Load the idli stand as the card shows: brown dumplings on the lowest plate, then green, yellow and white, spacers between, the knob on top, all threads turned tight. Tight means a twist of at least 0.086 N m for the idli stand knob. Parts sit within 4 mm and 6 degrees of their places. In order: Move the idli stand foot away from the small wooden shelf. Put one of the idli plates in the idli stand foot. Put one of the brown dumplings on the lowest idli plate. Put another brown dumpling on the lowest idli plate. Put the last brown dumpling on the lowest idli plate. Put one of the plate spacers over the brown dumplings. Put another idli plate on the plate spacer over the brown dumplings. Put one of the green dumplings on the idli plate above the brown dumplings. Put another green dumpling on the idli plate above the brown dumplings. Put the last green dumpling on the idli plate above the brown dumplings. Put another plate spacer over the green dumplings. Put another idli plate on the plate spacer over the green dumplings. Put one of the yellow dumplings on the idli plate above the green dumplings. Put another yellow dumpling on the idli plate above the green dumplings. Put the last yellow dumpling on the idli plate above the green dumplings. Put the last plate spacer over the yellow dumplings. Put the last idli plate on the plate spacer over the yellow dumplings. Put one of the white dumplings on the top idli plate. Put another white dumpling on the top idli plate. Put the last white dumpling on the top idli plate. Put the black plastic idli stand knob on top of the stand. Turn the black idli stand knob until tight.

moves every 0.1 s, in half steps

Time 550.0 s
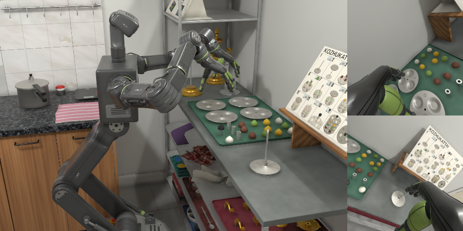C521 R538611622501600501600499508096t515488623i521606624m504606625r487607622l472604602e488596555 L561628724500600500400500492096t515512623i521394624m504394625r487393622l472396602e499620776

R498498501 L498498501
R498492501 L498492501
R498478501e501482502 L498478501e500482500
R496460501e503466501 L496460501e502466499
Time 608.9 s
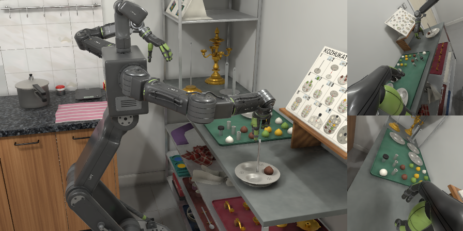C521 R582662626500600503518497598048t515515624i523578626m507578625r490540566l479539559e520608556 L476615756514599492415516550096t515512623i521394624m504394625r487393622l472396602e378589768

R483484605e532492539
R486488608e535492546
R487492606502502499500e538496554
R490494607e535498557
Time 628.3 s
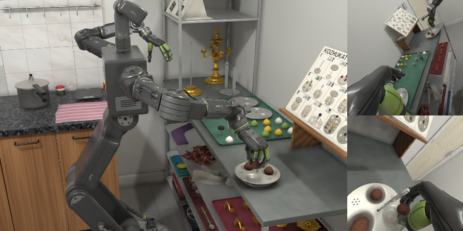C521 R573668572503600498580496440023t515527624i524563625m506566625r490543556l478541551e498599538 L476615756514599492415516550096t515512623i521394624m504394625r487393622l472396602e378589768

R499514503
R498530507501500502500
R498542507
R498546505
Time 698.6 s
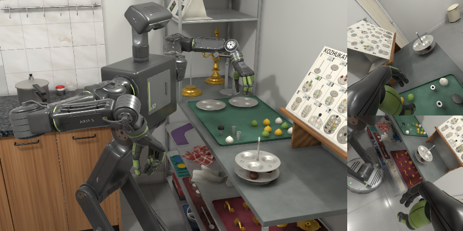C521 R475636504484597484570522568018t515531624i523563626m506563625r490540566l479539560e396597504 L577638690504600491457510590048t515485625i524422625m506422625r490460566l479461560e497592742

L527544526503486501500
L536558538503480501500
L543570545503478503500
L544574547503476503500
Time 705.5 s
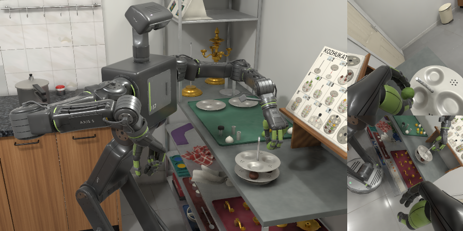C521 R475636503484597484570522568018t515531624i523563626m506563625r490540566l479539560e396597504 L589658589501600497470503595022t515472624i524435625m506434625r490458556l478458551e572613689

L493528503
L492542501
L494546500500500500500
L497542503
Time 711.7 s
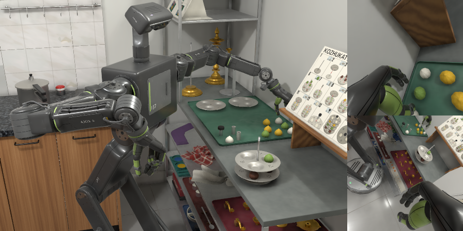C521 R475636504484597484570522568018t515531624i523563626m506563625r490540566l479539560e396597504 L634673704507599507412503547048t515485624i524422625m507422625r490459566l479461559e540603730

L499508492
L499524487
L501540487502502499500
L500546489
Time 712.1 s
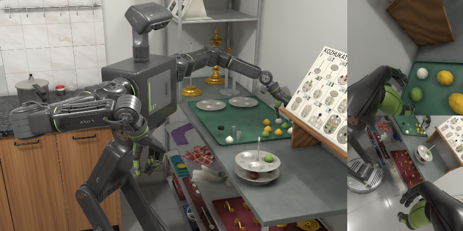C521 R475636504484597484570522568018t515531624i523563626m506563625r490540566l479539560e396597504 L635678703508599508412503548048t515485624i524422625m507422625r490459566l479461559e542604729

L499542492
L499530498t500494500i500505500m500505500
L500516500
L498506501i500505500m500505500
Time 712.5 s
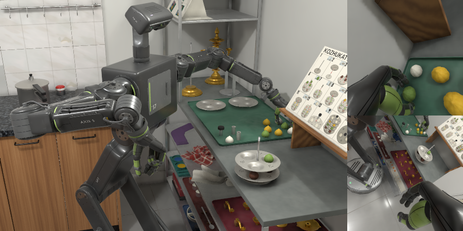C521 R475636504484597484570522568018t515531624i523563626m506563625r490540566l479539560e396597504 L635685702508599508412503548044t515482624i524424625m507424625r490459566l479461559e544606727

L497502499t500496500i500505500m500505500
L499502498t500496500i500505500m500505500
Li500505500m500505500
L498502501t500496500i500505500m500505500
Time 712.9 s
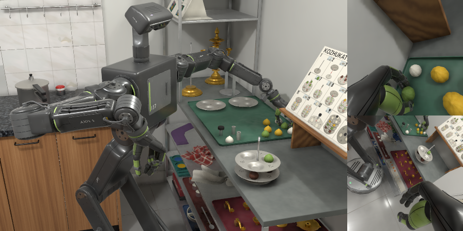C521 R475636504484597484570522568018t515531624i523563626m506563625r490540566l479539560e396597504 L635687701508599508412503548032t515477624i524430625m507430625r490459566l479461559e545606727

L498500501t500501500i500505500m499500500
Li500505500m500499500
Lt500496499i499501499m500502499
Lt501490498i499502499m500505499r500500498l500500498
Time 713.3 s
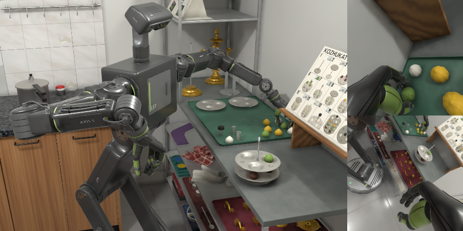C521 R475636504484597484570522568018t515531624i523563626m506563625r490540566l479539560e396597504 L635687702508599508412503548030t515478624i524435626m506431625r490459566l479461559e545606727

L498496501t501493499i499500499m500503499r500500497
L498482501l501500497
L497462497t500494499i500503499m500503499r500500497
L486438491500496500500t500493499m500504499r500500497l501499498
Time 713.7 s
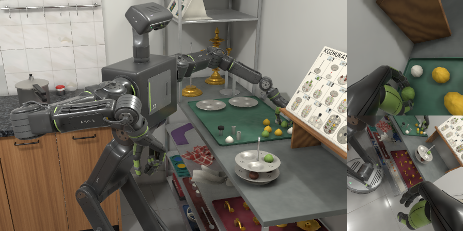C521 R475636504484597484570522568018t515531624i523563626m506563625r490540566l479539560e396597504 L635683702508599508412503548028t516475624i523433625m506432625r490459563l479461556e543605728

L467426481500490500500l500500498
L442436467501482502500t500492499i500504500m500504499r500500497l500500498
L423454455499474503500t500492498i499504499l500500498
L414466450498470501500t500491498i499505499m500505498r500499497l500499498e450484526
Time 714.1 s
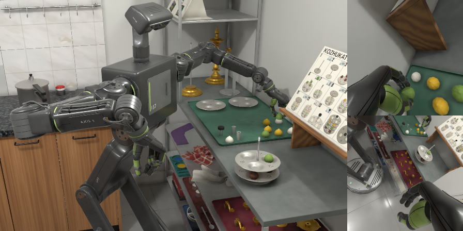C521 R475636504484597484570522568018t515531624i523563626m506563625r490540566l479539560e396597504 L623671695506599509407502537026t516474624i524434625m506433625r491460559l479460554e533600734

L412470450500470500500l500499498e455492522
L413472448500468500500t500490498i500506499m500506498
L414476445500468500500r499499498l500499499
L417482442501466502500
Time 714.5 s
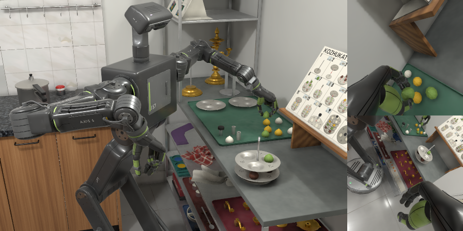C521 R475636504484597484570522568018t515531624i523563626m506563625r490540566l479539560e396597504 L605665684505599510401504515024t516473624i524435625m507434624r490459557l478459552e526598737

L423486440501466502500
L431492439499466503500
L440498440499464503500
L446504439501462502500
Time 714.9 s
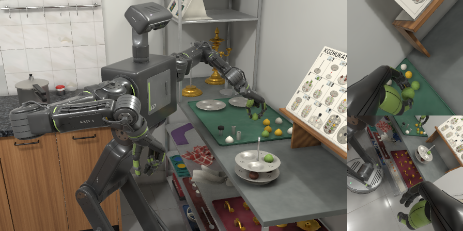C521 R475636504484597484570522568018t515531624i523563626m506563625r490540566l479539560e396597504 L591662673503599510400504492023t515473624i524436625m507434624r490458556l478458551e533600734

L453508439501464504500t500489497m499506499r500499499
L458506426501466504500
L462504414503466503500e617536399
L468500412503472501500e607530388
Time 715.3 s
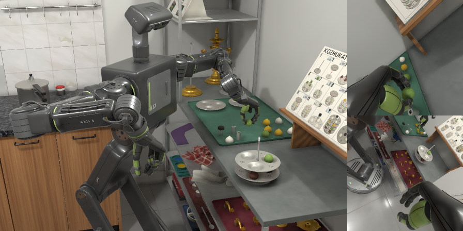C521 R475636504484597484570522568018t515531624i523563626m506563625r490540566l479539560e396597504 L580663657500599510407504463022t515472624i524436625m506434625r490457556l478458551e553607719

L476498415503478501500e589516391
L478496414e575488389
L477492408501506502500e564460387
Re500502500 L479488401501518502500e551450388
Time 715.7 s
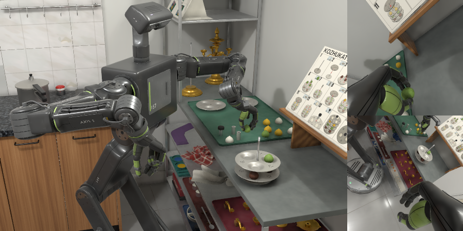C521 R475636503484597484570522568018t515531624i523563626m506563625r490540566l479539560e396597504 L575663637499599511410504457022t515472624i524436625m506434625r490457556l478458551e570605695

L480488398501522502500e539444384
L482488398498524501500e526436389
L484486399498522501500e513434390
L486486403501520502500e501432392
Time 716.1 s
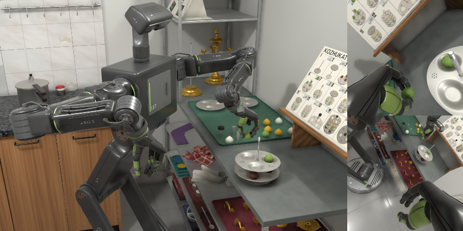C521 R475637503484597484569522568018t515531624i523563626m506563625r490540566l479539560e396597504 L571660615500599511404503472022t515472624i524436625m506434625r490457556l478458551e576592670

L488484408500518500500e495452405
L489488423498516501500e494480429
L493488443498512501500e494490451
L496492467498508501500
